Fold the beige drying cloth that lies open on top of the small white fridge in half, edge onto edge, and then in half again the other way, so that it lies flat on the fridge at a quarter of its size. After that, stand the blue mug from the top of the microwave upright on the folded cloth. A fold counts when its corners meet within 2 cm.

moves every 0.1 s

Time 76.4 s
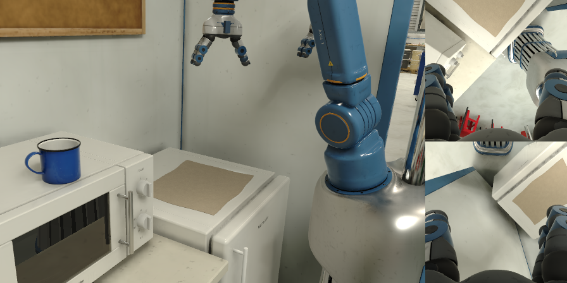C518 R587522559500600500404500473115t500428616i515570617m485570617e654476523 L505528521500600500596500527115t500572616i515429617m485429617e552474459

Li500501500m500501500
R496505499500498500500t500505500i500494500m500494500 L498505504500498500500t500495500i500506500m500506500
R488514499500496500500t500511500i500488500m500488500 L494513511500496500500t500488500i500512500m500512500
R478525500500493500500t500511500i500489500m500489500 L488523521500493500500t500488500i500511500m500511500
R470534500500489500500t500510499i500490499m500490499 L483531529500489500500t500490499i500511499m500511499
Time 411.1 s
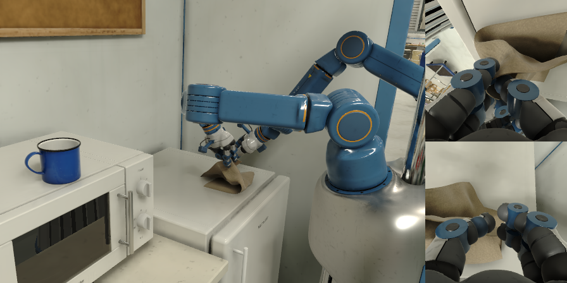C518 R528615580441565549542473587001t500488612i515511615m485512615e605518540 L518615559547588506431533564000t500505616i519495618m483491620e496551480

R519499491501502502500t500498503i500501504m500500503 L512493494500502500500e499499494
R519500490501502502500t500499503i500499505m500499505 L512494494e499499494
R518501490500502502500t500499503i500498504m500498505 L512495494500501500500
R516501491500502501500t500502502i500495501m500495502 L510495494500501500500
R510500495t500503501i500495499m500494499 L507497496
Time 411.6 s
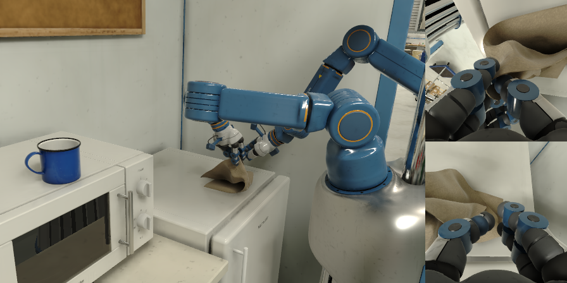C518 R538615576441563551546474585002t500487615i515511620m485512620e610515543 L523612556547588505432533566000t500505616i519495618m483491620e496549477

Rt500504501m500494498
R500500500500500500500t500503498
Rt500508494i500493496m500492496
Rt500513490i500488493m500488493
Ri500488493m500488493
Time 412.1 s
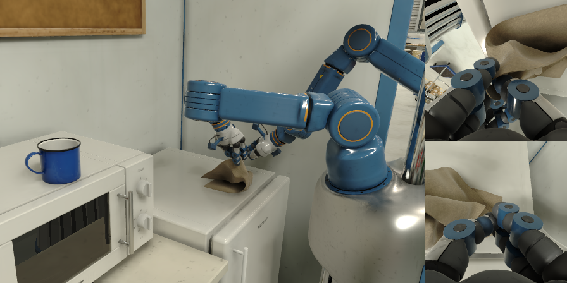C518 R539615576441562552547474585000t500494613i515504618m484504618e610514543 L525612555547588504432533566000t500505616i519495618m483491620e496549477

R500500503495500500500t500504496i500496497m500496497
R499501509489501500500t500485503i499514503m501515503
R499502514485502501500t500469505i499533502m501534502
R499502516483502501500t500468504i499534501m502535501
R499502516482502500500m501528499e513505513
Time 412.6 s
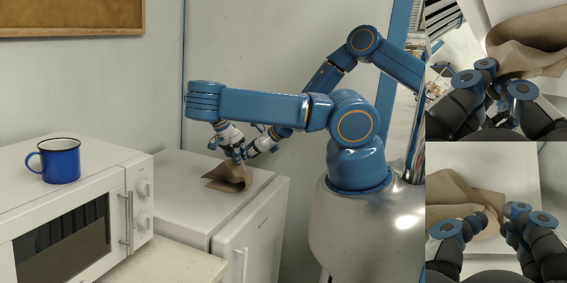C518 R539616580442570541548489587015t500479616i516517619m484516619e615515548 L525612555547588504432533566000t500505616i519495618m483491620e496549477

R499502516482502500500t500485499i499515498m500515498
R498502516482502501500i500511498m500511498
R499502516482502501500i500507499
R499502515482502501500
R499502515483502501500
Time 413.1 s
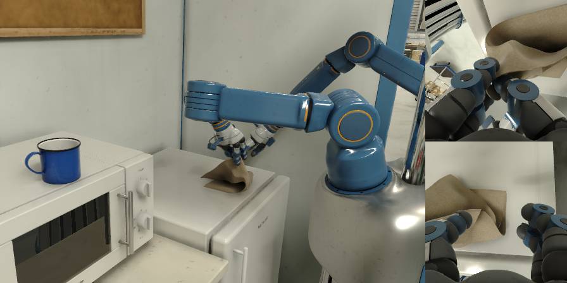C518 R537617590443581515552521583058t500459616i515539617m485540617e615520551 L525612555547588504432533566000t500505616i519495618m483491620e496549477

R499503515483501501500t500499500m500501500
R499503516482501501500
R499502514484502500500
R499502511486502500500
R499501507491501500500
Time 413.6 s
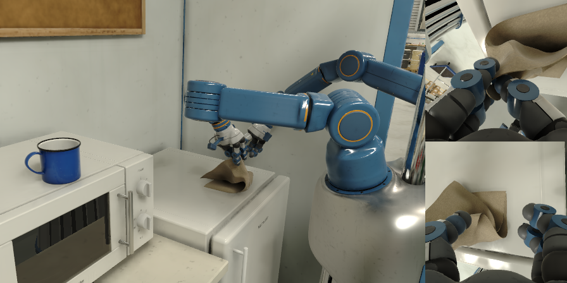C518 R536618597444582493555543572060t500458616i515540617m485540617e613534555 L525612555547588504432533566000t500505616i519495618m483491620e496549477

hold
hold
hold
hold
L495503503
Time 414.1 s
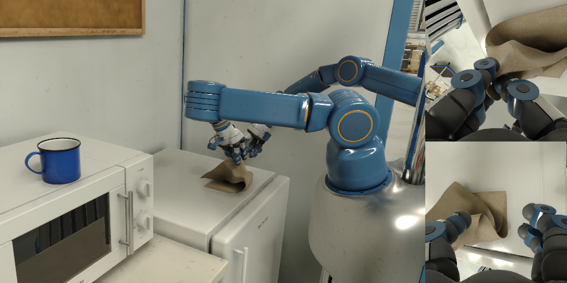C518 R536619599444582489555547569060t500458616i515540617m485540617e612536555 L524612556547588504432533566000t500505616i519495618m483491620e496549477

L490507506
L488509507
L487509507
L488509507501500501500
L489509507
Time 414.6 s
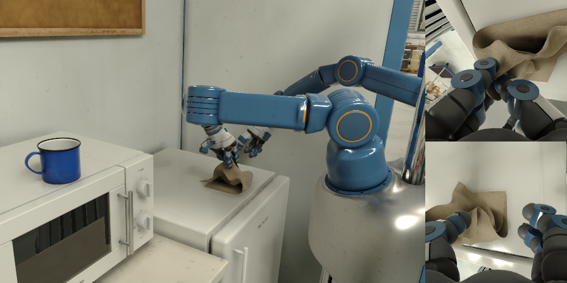C518 R536619599444582489555547569060t500458616i515540617m485540617e612536555 L518617559547588505432532566000t500505616i519495618m483491620e496552481

L489510506
L489511506
L490511506
L490511505
L491511505
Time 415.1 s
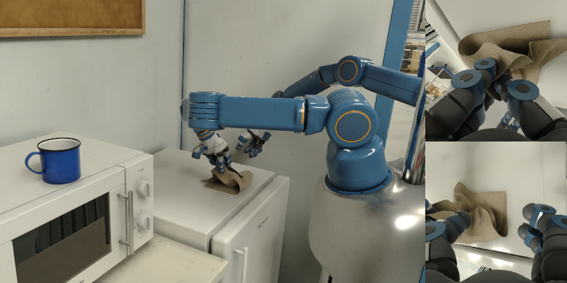C518 R536619599444582489555547569060t500458616i515540617m485540617e612536555 L511623562547588505432532566000t500505616i519495618m483491620e497557485

L492511505
L493512505
L493512504
L493511504
L493510503
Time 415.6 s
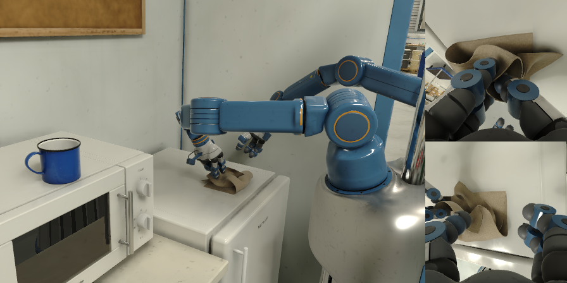C518 R536619599444582489555547569060t500458616i515540617m485540617e612536555 L507630565547588505432532566000t500505616i519495618m483491620e499561489

L496506501
L499502500
hold
hold
R491497496504498502500t500505500i500495500m500495500 L501497494502500499500
R481494493508496504500e489495491 L502495487503500498500
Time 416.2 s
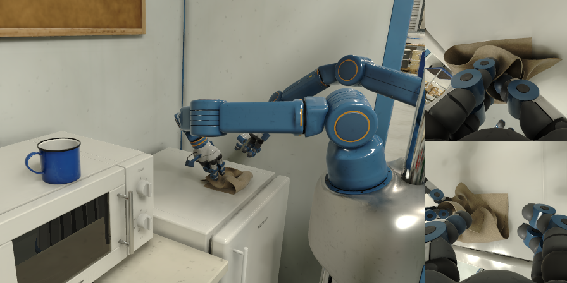C518 R534618598442581491552545572057t500460616i515539617m485539617e612536555 L507630564548588506433532567000t500505616i519495618m483491620e499562488

R475492491510494504500e487497489 L503494483503500497500
R474493490511494504500t500505500i500495500m500495500 L503493484504500497500
R474494491511494505500t500505500i500495500m500495500 L503493485504500497500
R474494491511494505500t500505500i500495500m500495500 L503494484504500497500
R474497489511494504500t500505500i500495500m500495500 L503494484504500496500
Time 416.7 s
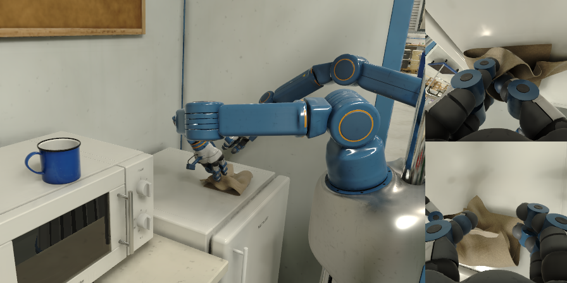C518 R519615592436576500540534585043t500467616i515532617m485532617e607535549 L509627555552584513434530569000t500505616i519495618m483491620e496561476

R475501487511495504500t500505500i500495500m500495500 L503494483503500496500e498504478
R477505487510495504500t500505500i500495500m500495500 L503495485503501497500
R480508488509495504500t500505500i500495500m500495500 L503495488503501498500
R481510488508496504500t500505500i500495500m500495500 L502496493
R481511487508496504500t500505500i500495500m500495500
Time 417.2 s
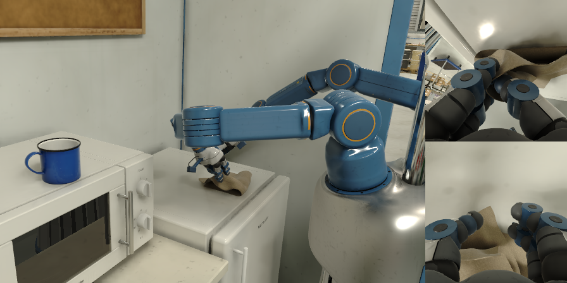C518 R509618586430571506530522593032t500473616i515527617m485527617e602540546 L510625549555582516436529571000t500505616i519495618m483491620e496562467

R482512487508496503500t500505500i500495500m500495500 L500500500500500499500
R483512488507496503500t500505500i500495500m500495500
R484511488506496503500t500505500i500495500m500495500
R487508491506497503500t500505500i500495500m500495500 L500500499
R493504495t500505500i500495500m500495500
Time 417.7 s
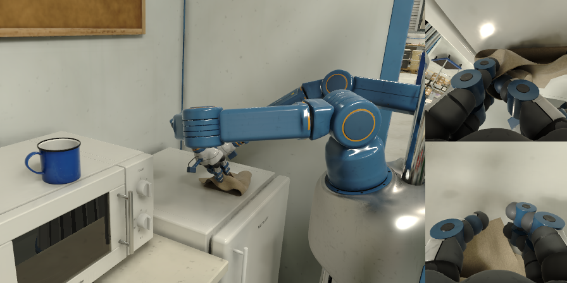C518 R499625579425566510522511597017t500480616i515520618m485520618e600548545 L510625549556581516436530571000t500505616i519495618m483491620e496562467

Rt500505500i500495500m500495500
Rt500505500i500494500m500494500
Rt500505500i500494501m500494501
Rt500505500i500493502m500493502
Rt500505500i500492501m500492501
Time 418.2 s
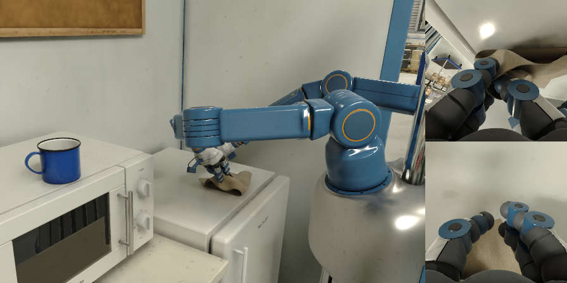C518 R499625579425566510522511597004t500487616i515513620m485513620e600549545 L510625549556581516436530571000t500505616i519495618m483491620e496562467

R500500499t500505500i500493500m500493500
R499505499
R497511498500501501500t500504498i500495498m500495498
R496514498500502502500t500508495i500492496m500491496
R496513499501502502500t500512491i500488493m500488493
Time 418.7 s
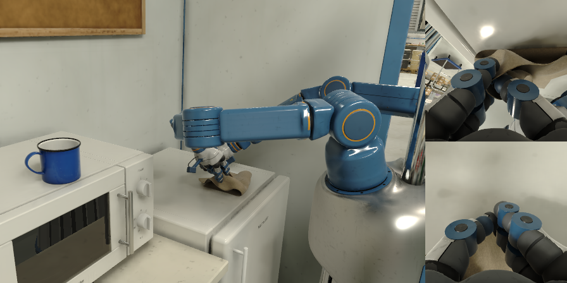C518 R498629578424564511524511597000t500493614i516506618m485506618e599553544 L510625549556581516436530571000t500505616i519495618m483491620e496562467

R497513499t500512491i500488493m500488493
R497512499500501501500t500507495i500493496m500493496
R498510499500501501500t500502499i499497498m501497498
R500509499t500496503i498503501m502503501
R500507500t500496503
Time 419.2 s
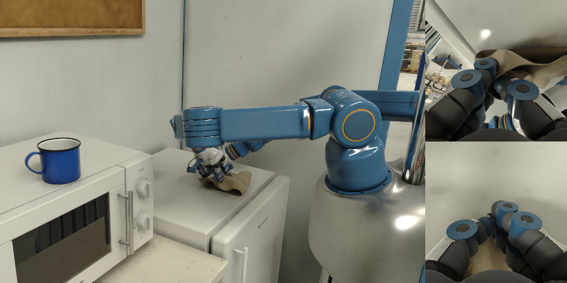C518 R497635578424563512525511596000t500495613i517504617m483504618e598560543 L510625549556581516436530571000t500505616i519495618m483491620e496562467

R500507500t500499501i498500500m502500500
R501504503501501501500t500500501
R502502507501503501500
R503500510501504501500t500505498i499494497m501495497
R503500510502503500500t500510493i499490494m501490494
